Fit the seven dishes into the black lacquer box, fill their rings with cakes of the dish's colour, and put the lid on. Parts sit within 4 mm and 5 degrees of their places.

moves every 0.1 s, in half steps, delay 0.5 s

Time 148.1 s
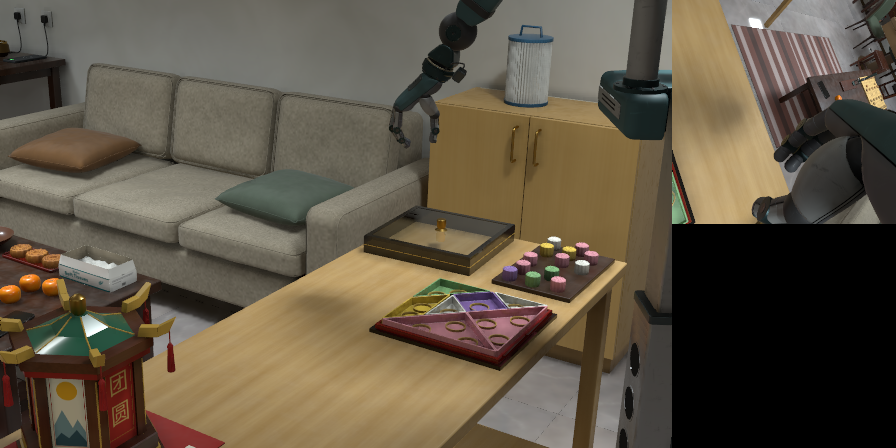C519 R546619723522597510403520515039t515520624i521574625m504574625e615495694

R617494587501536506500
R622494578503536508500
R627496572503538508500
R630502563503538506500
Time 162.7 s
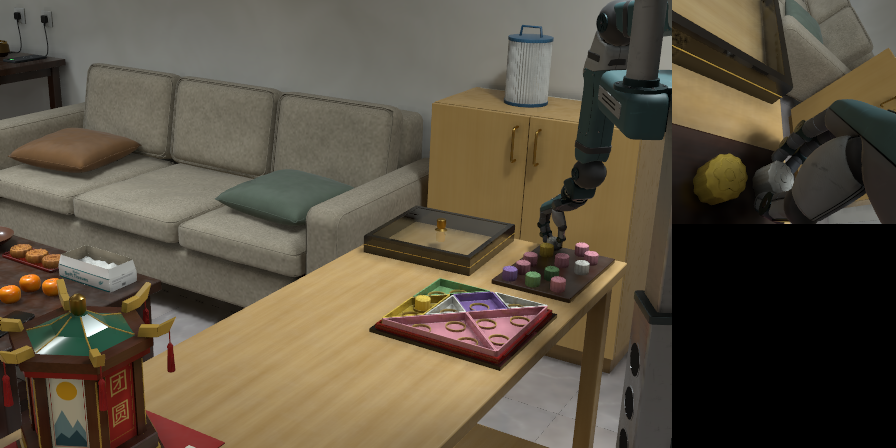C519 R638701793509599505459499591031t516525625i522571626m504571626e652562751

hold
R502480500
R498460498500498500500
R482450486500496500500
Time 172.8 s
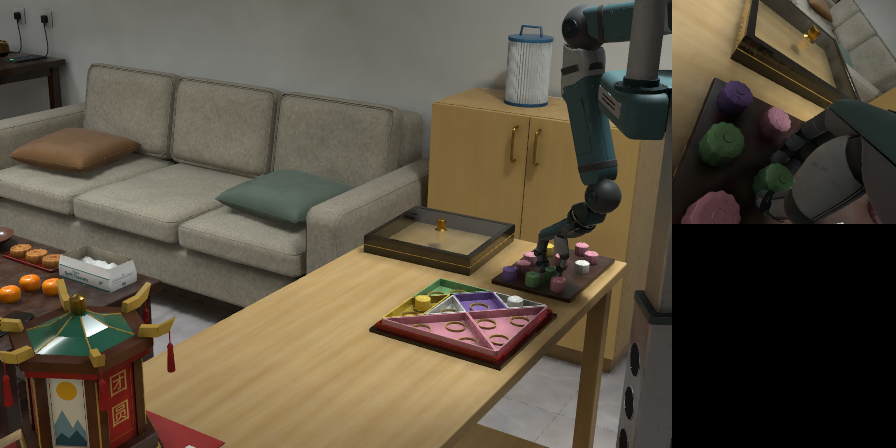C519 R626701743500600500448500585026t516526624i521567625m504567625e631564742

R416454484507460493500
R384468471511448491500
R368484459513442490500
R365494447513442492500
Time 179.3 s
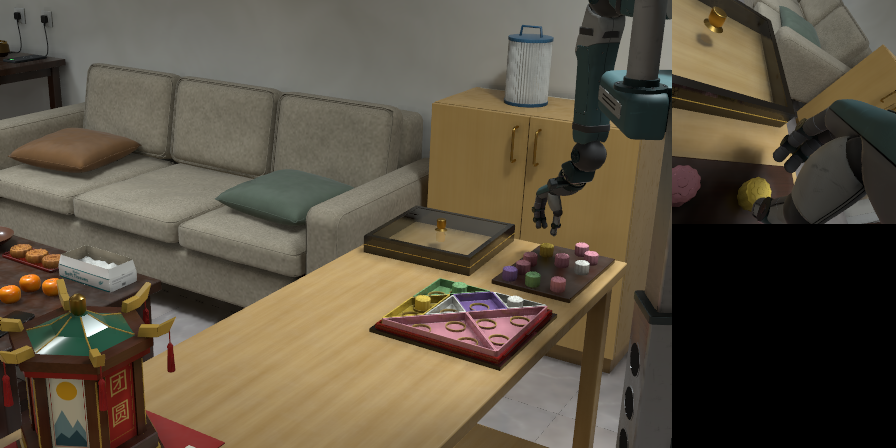C519 R630689780500600500465500594039t515520624i521574625m504573626e646548750

hold
R500500500
R500500502
hold
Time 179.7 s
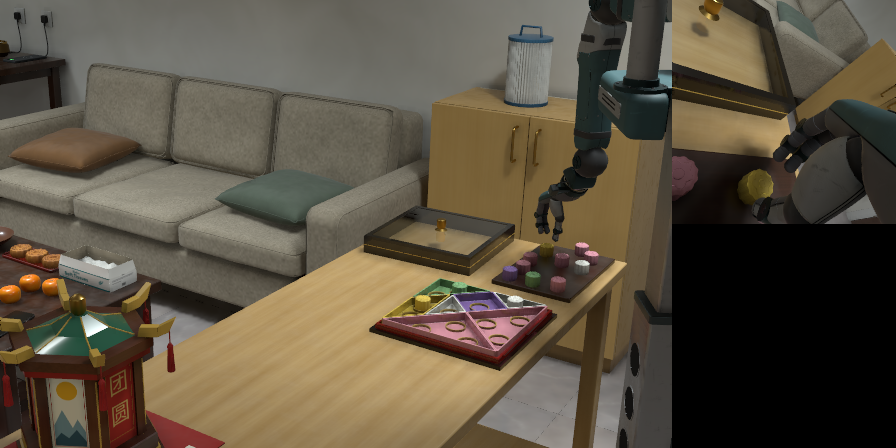C519 R632691780500600500466500594039t515520624i521574625m504573626e647551750

hold
R500500500
hold
R498510502
R497530506502500500500
R495544509
R496546504
R500534502
R502516500
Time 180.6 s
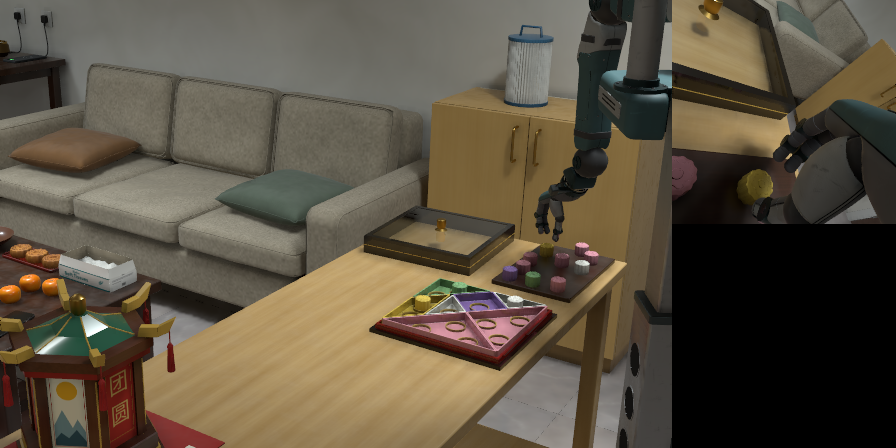C519 R632692781500600500466500594039t515520624i521574625m504573626e647551750

hold
R500500498500500500500
hold
hold
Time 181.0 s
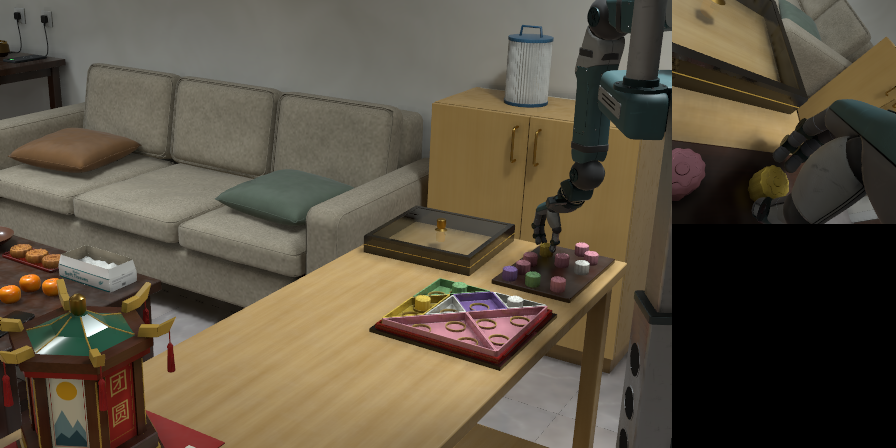C519 R631700782500600500466500594039t515520624i521574625m504573626e647559750

Rt501506500i500497500m500497500
hold
Rm500497500
Rt500504500i500497500m500496500
Rm500496500
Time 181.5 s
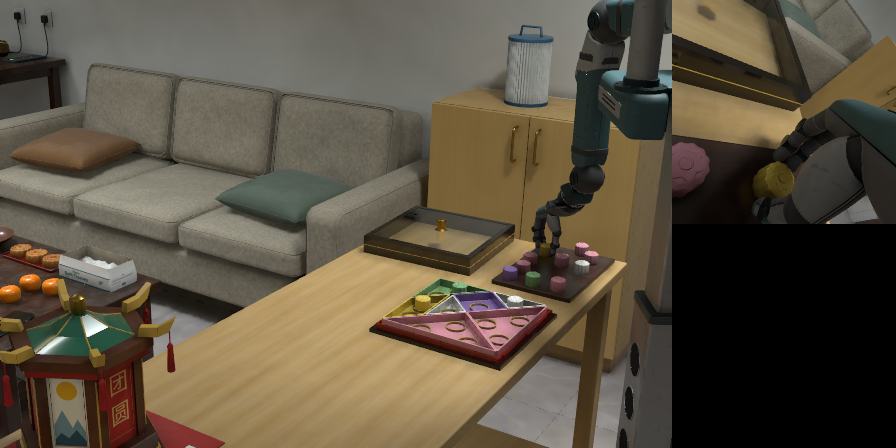C519 R631701782500600500466500594039t515520624i521574625m504573626e647561750

Ri500497500m500496500
Ri500497500
Rt500501500
Ri500498500
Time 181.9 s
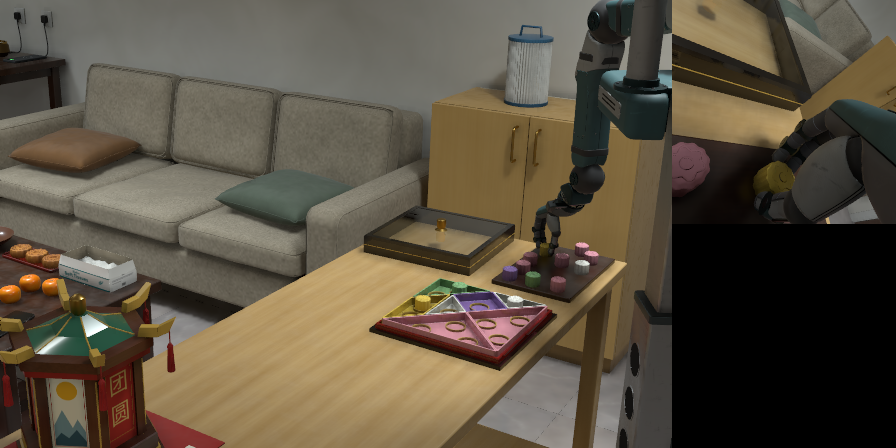C519 R631701782500600500466500594031t516525624i521571625m504570626e647561750

hold
hold
R500482500
R498462500500498500500
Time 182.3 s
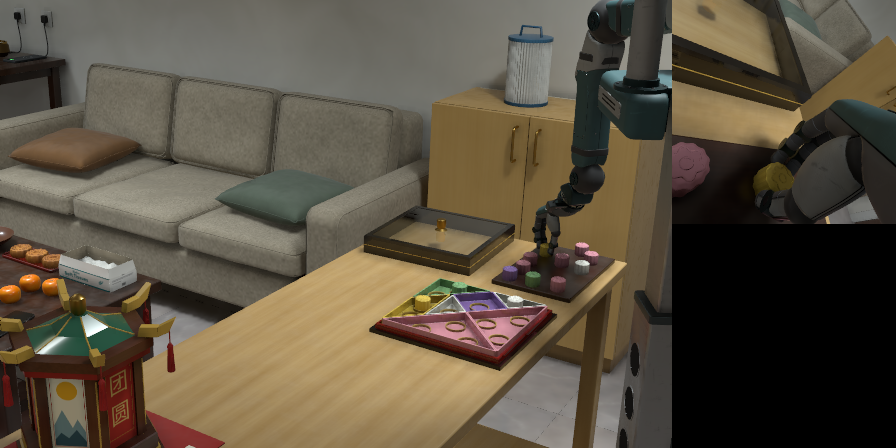C519 R631701782500600500466500594026t516526624i521568625m504567626e647561750

R484448498500494500500
R463448490500488498500
R431456478502478496500
R403464465501468494500
R386474453501462494500
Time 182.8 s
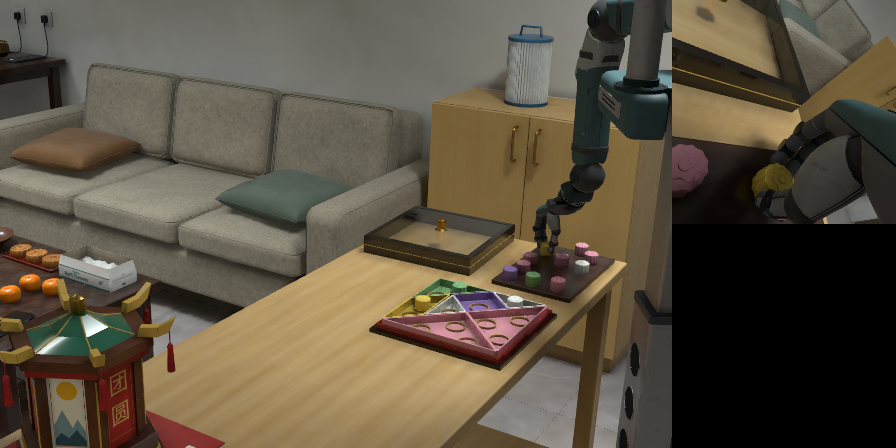C519 R631699782500600500466500594025t516526625i521567625m504566626e647560750

R379480446503460494500
R382488437503460494500
R383492431503460494500
R387494425503460494500
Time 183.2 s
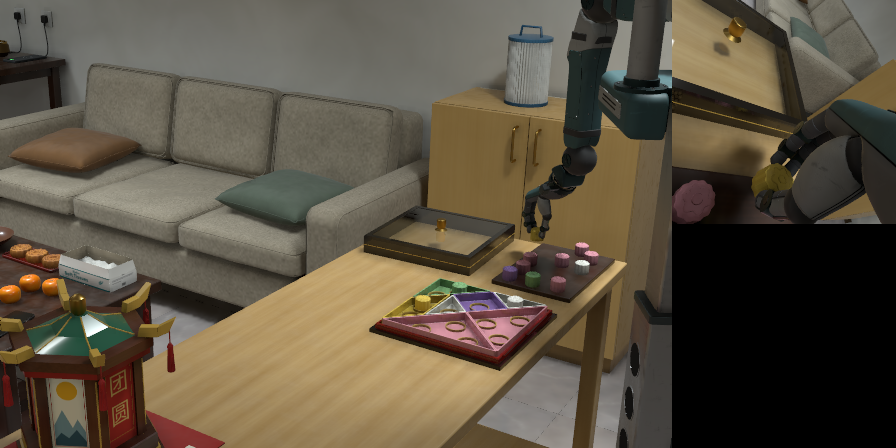C519 R621689779502600501455500590025t516526625i521567625m504566626e642550748

R390496418504460496500
R397498411504460496500
R400500405504460496500
R406500400504460496500
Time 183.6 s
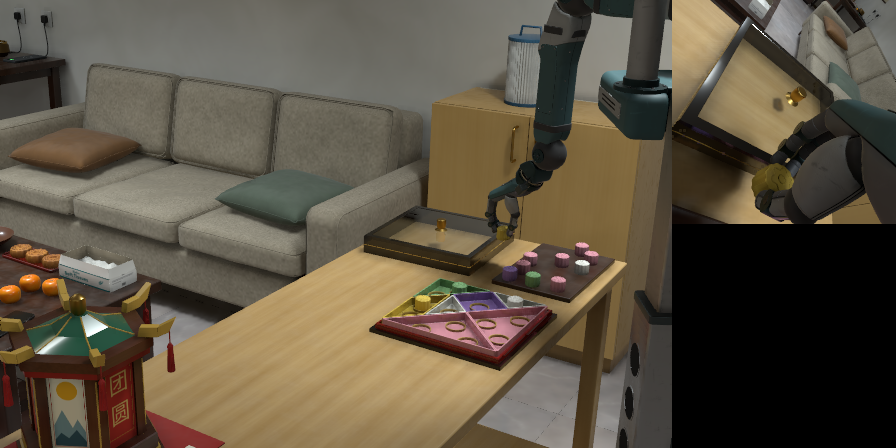C519 R598686767506600504432501573025t516526625i521567625m504566626e626545739

R412500397504462498500
R419502393504462498500
R423502388506462497500
R428504383506460497500
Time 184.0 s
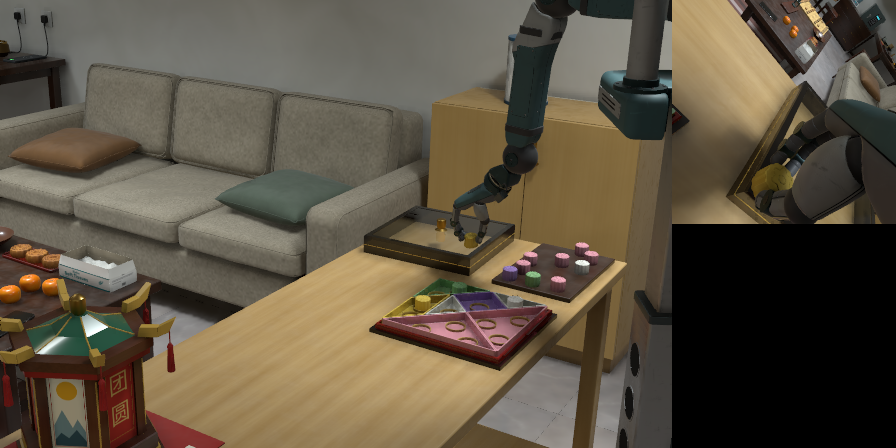C519 R577685751508599510414502551025t516526625i521567625m504566626e612545727

R434506381506462497500
R442508378504462498500
R450510377504464498500
R458516384504466498500
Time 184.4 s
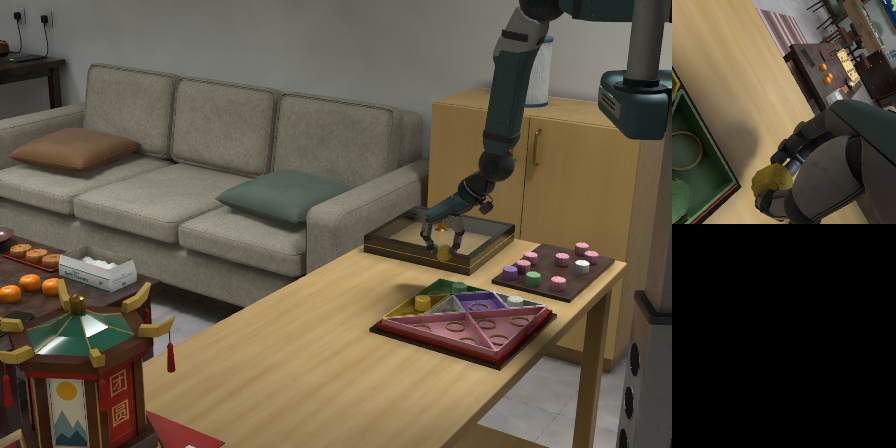C519 R560685730508599515403504526025t516526625i521567625m504566626e602545712

R468522397504470500500
R480524428502480500500
R489524459500490500500
R496518482500496500500
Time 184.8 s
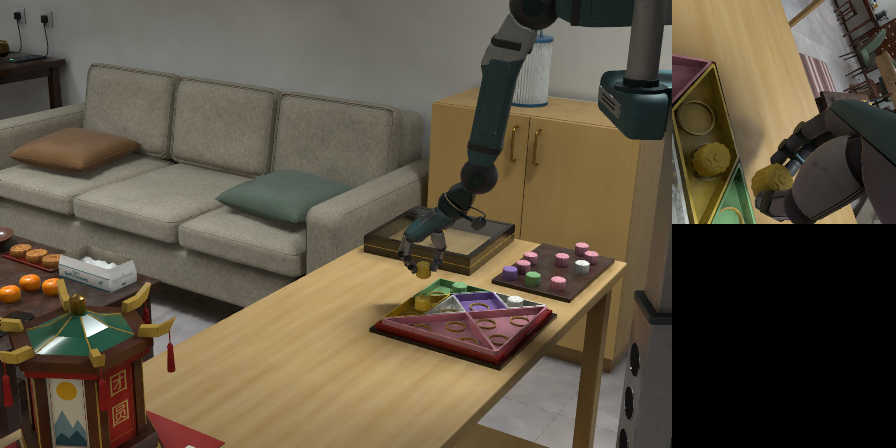C519 R547687707505598521400505499025t516526625i521567625m504566626e594547696

hold
hold
hold
R500514498
